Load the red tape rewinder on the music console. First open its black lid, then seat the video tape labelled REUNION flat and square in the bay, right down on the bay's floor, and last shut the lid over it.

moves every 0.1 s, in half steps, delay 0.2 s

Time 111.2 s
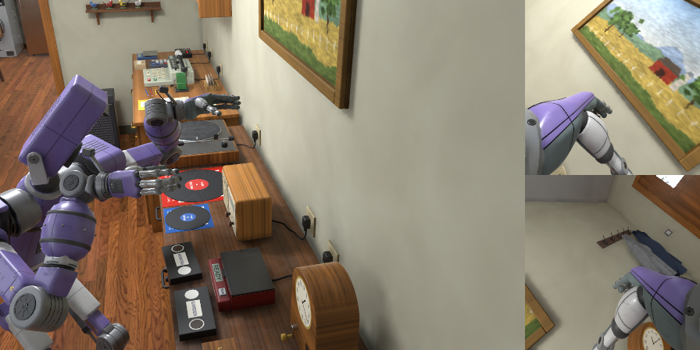C527 R442629515589501545543472414096t515488623i521606624m504606625r487607622e374689463 L471624617590503457457506410096t515512623i521394624m504394625r487393622e409682662

hold
R500496500e504506509 L500496500
R499488502e511518528 L498488501e505492497
R498476501e516520543 L498476501e507484496
R498466501e516512550 L499466502e505474495
R498454499e514498551 L500456500e505462497
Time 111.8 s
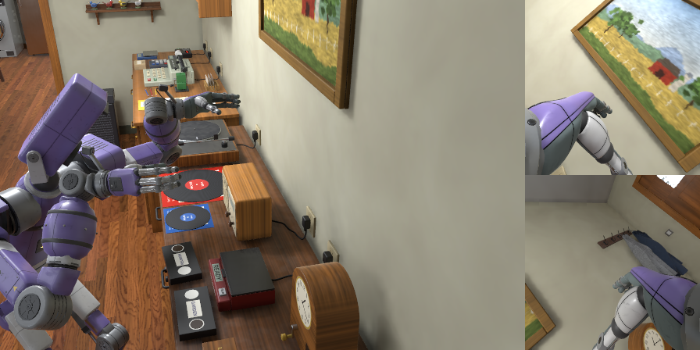C527 R442627515589501545543471415096t515488623i521606624m504606625r487607622e375690465 L471623617590503457457506410096t515512623i521394624m504394625r487393622e410681662

R500448500e514486551 L498448499e505452497
R500442500e512476549 L498442499e504446499
R500446500e508472539 L500446500498500499500e502448501
R500452500501500498500e504472532 L500454500e500456500
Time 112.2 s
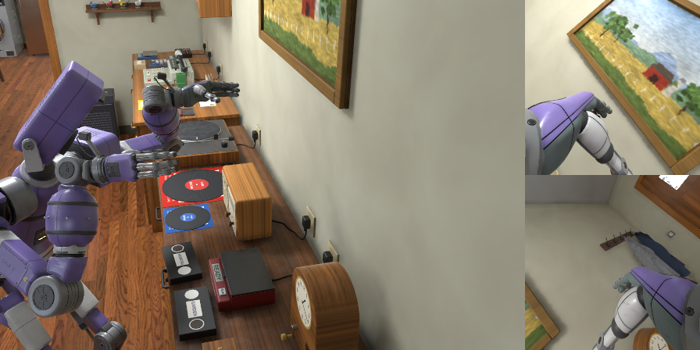C527 R441617515589501545543471415096t515488623i521606624m504606625r487607622e378690476 L470612617590503457457506410096t515512623i521394624m504394625r487393622e411673661

R500454500e503472530 L500456500e500458500
R500458500e501472527 L499458502e500460500
R499460502e498470524 L499458502e500462500
R499456502e499466527 L498454499e500458500
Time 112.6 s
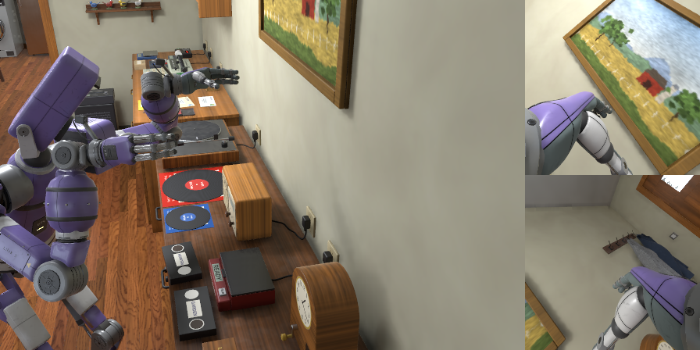C527 R441606515589501545543471415096t515488623i521606624m504606625r487607622e379683483 L470602617590503457457506410096t515512623i521394624m504394625r487393622e411663661

R500452500498500499500e499464527 L498452499501500498500e498454499
R500458500e496466524 L500458500e498460501
R498456499e497464526 L499456502e498458499
R498454501e497462528 L499454502e498456499
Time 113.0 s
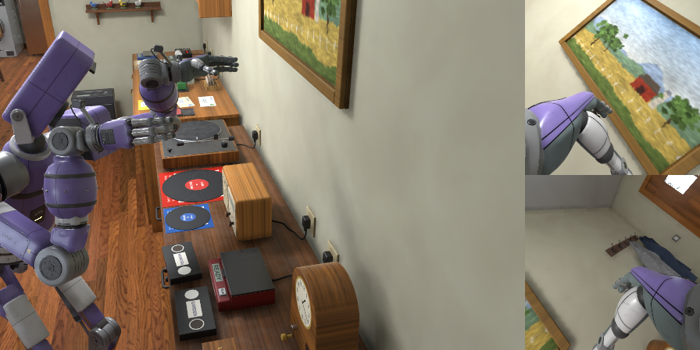C527 R441597515589501545543470415096t515488623i521606624m504606625r487607622e379676489 L470593617590502457457506410096t515512623i521394624m504394625r487393622e411653661

R499458502e493464527 L498458501e498460499
R500458500e491466527 L498460499e499462498
R500458500e490464530 L500458500e499458498
R500462500e488466532 L502460499e499460498
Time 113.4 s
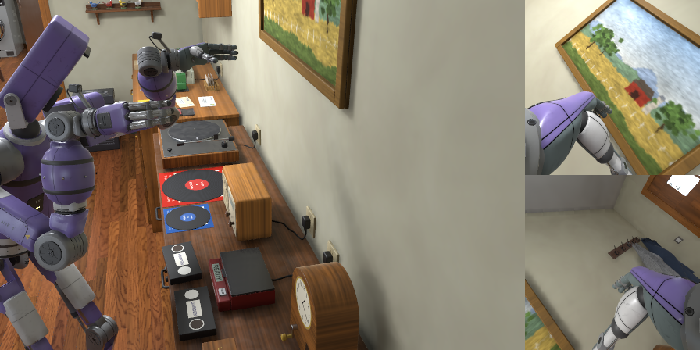C527 R441589515589501545543470415096t515488623i521606624m504606625r487607622e378669494 L470585617590502457457506410096t515512623i521394624m504394625r487393622e411645661

R502462499e485468535 L502462499e500464494
R502472499e478474538 L502470499e501476488
R505488497501502502500e480486538 L505486497501500502500e506494483
R505498497e489496536 L505498497e509504482
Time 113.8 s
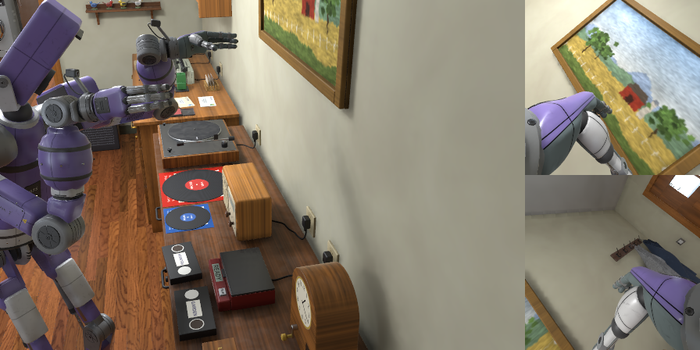C527 R441579515589501545543470415096t515488623i521606624m504606625r487607622e376661501 L470575617590502457457506410096t515512623i521394624m504394625r487393622e410636660

R505506497e498504522 L505504497e509508488
hold
hold
hold
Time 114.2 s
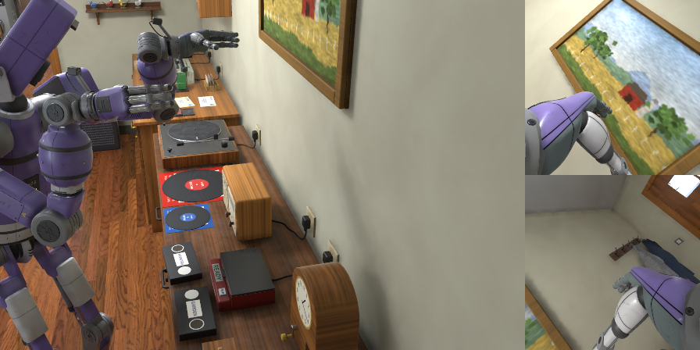C527 R442580514590502545543472414096t515488623i521606624m504606625r487607622e373660507 L471575616590503457457506410096t515512623i521394624m504394625r487393622e412636657

L503528488506500508500
L509560473513500514500
L514584460518500519500
L515592458519500522500
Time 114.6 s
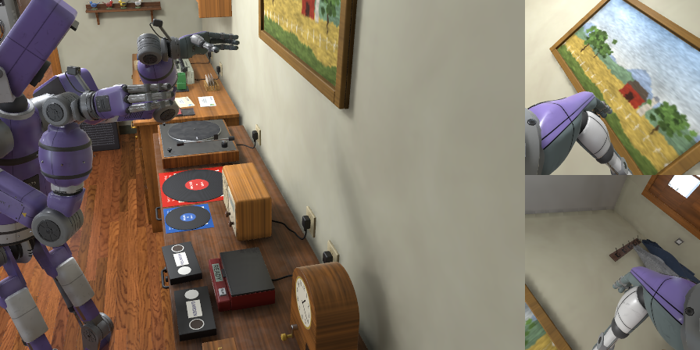C527 R442579515590501544543471414096t515488623i521606624m504606625r487607622e373660508 L472579615590508458457508410096t515512623i521394624m504394625r487393622e412637657

L515596456521502522500e491512504
L513600456523502523500e493506504
L510600455524502521500e495504503
L508600454524504519500e498506501
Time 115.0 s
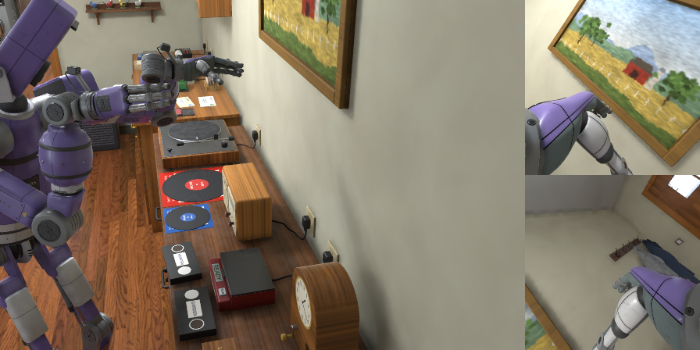C527 R442579515590501544543471414096t515488623i521606624m504606625r487607622e373660508 L475599606587527460455514412096t515512623i521394624m504394625r487393622e411641656

L505598456524504519500e501506498
L501600457524506519500e503514490
R500498500 L496596460523506516500e503520488
L490602458525508515500e502526486
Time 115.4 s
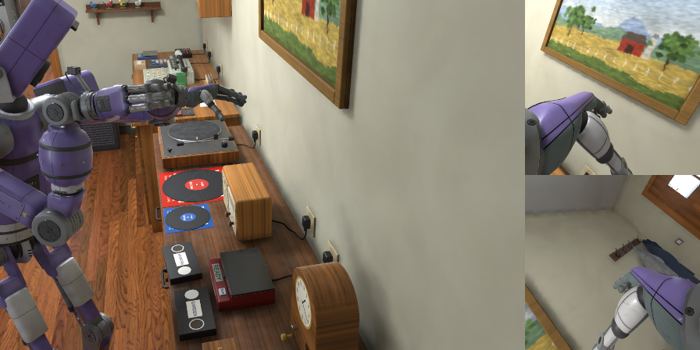C527 R442579515590501544543471414096t515488623i521606624m504606625r487607622e373660507 L476621597582545464451523416096t515512623i521394624m504394625r487393622e410643656

L486600457527510515500e501530482
L484598459527510515500e499534479
L482602458527510515500e500538477
L479602460526512513500
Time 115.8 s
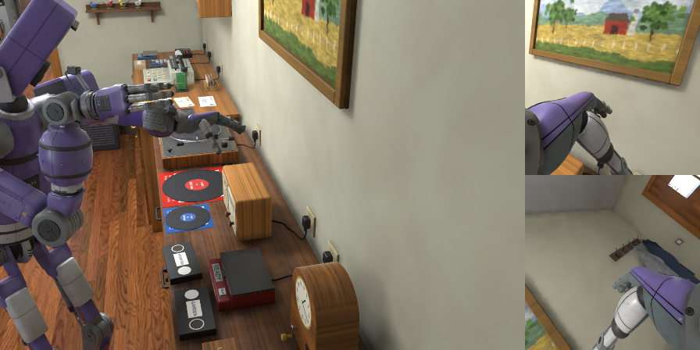C527 R442579515590501544543471414096t515488623i521606624m504606625r487607622e373660507 L473643588574560470443532424096t515512623i521394624m504394625r487393622e410648653

L477598461526514511500
L475600462528514511500
L473600462528516511500e491536477
L471602461528516511500e491534479
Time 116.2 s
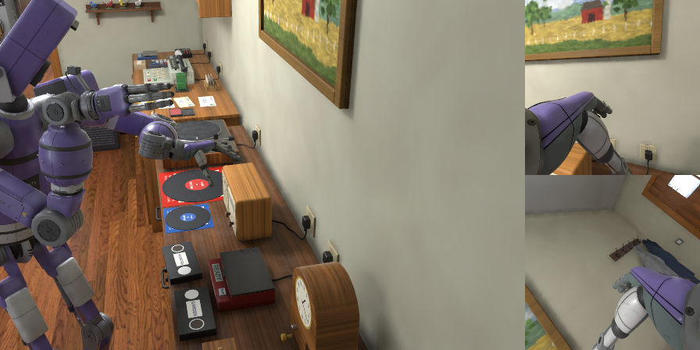C527 R442579515590501544543471414096t515488623i521606624m504606625r487607622e373660507 L469664580566572477434540437096t515512623i521394624m504394625r487393622e409656649

L468598463527518509500e489534480
L464598464527520509500e484534481
L460600465527520509500e484532481
L457598466525522507500
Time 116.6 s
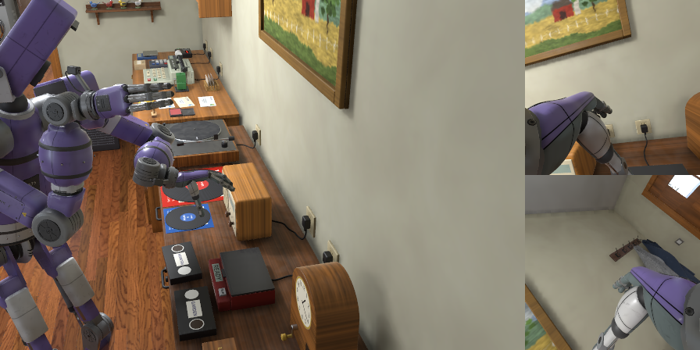C527 R442579515590501544543471414096t515488623i521606624m504606625r487607622e373660507 L462686573558580485424547455096t515512623i521394624m504394625r487393622e407664644

L457596468525524507500
L456596470525526507500
L456590472526526505500e485524486
L455586474524526504500e488520484
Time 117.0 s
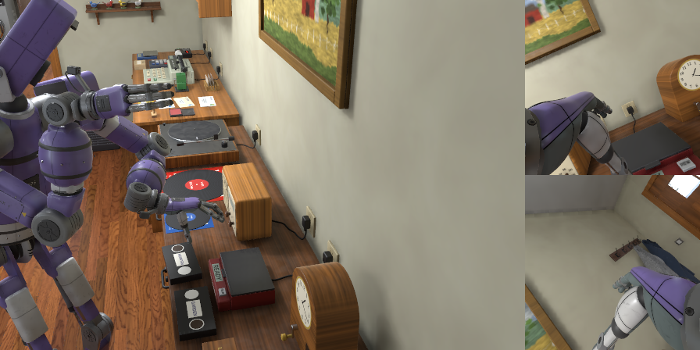C527 R442579515590501544543471414096t515488623i521606624m504606625r487607622e373660507 L453707566552585492416549477096t515512623i521394624m504394625r487393622e403671640

L462570480518522503500e489516487
L469558484515518504500
L482534491
hold
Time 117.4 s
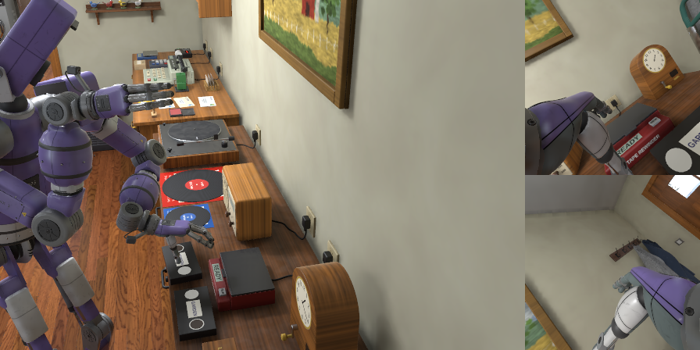C527 R442579515590501544543471414096t515488623i521606624m504606625r487607622e373660507 L444724561549587497413549500096t515512623i521394624m504394625r487393622e400676637

L500500500
hold
hold
Lt517491502i501493497m500497500
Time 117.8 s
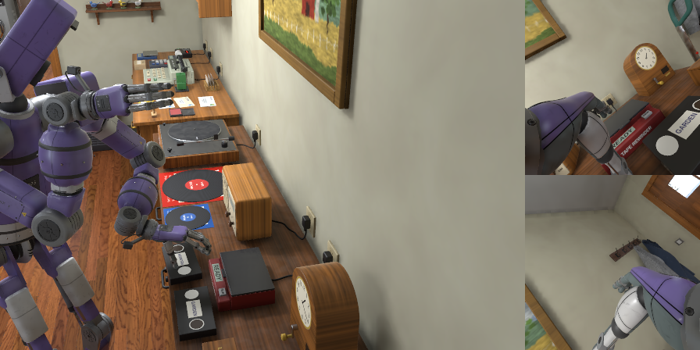C527 R442579515590501545543471414096t515488623i521606624m504606625r487607622e373660507 L443726560548588498413548503096t515512623i521394624m504394625r487393622e399677636

Lt548461497i502480490m500484497r499493498
Lt560431479i504471482m500471491r498479491
Lt539411459i505469476m500462482r496474486
Lt499420455m500470481r496473481
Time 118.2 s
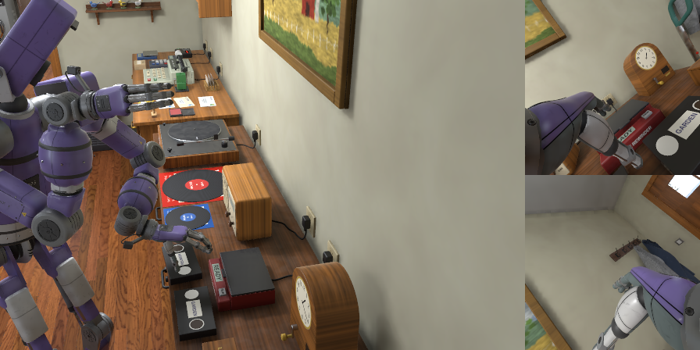C527 R442579515590501545543471414096t515488623i521606624m504606625r487607622e373660507 L443726560548588498412548503094t548492624i522383619m504384624r487389621e399677636

Lt481449470r497483486
Lt483479488i501497496r499494495
Lt490495499i501499499m501506506r500502502
Lt492505509i502508508m501553523r501524515
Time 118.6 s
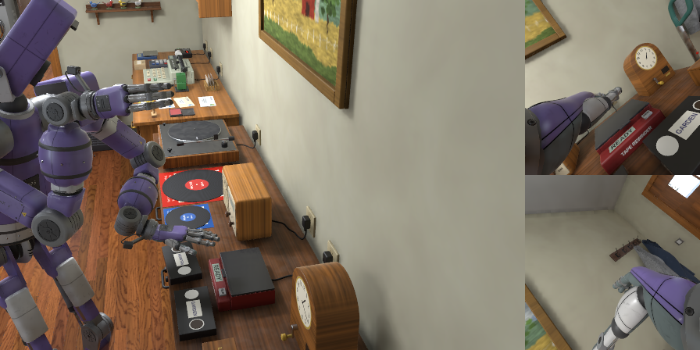C527 R442579515590501544543471414096t515488623i521606624m504606625r487607622e373660507 L443726560548588498413548503032t565402577i526360602m504349604r483359601e399677636

Lt487513514i502517514m501600502r505576512
Lt481519515i502521515m501598459r507599474
Lt480515510i501517511m501559442r506574441
Lt485510505i501511506
